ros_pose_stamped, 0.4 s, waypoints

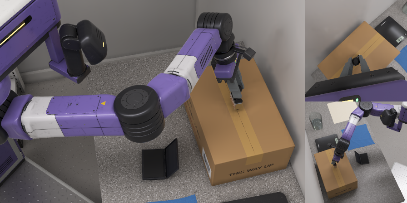R 731 530 1150, 33 9 -94, 29 -96 0, 25. Camera 1047 -292 2317, -36 45 -82, 82 57 -4
pose: {position: {x: 0.7311, y: 0.5302, z: 1.1503}, orientation: {x: -0.975, y: -0.142, z: -0.171, w: 0.023}}
gripper: {position: 0.0246}

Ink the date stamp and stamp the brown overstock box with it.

pose: {position: {x: 0.7310, y: 0.5304, z: 1.1500}, orientation: {x: -0.974, y: -0.142, z: -0.173, w: 0.024}}
gripper: {position: 0.0002}
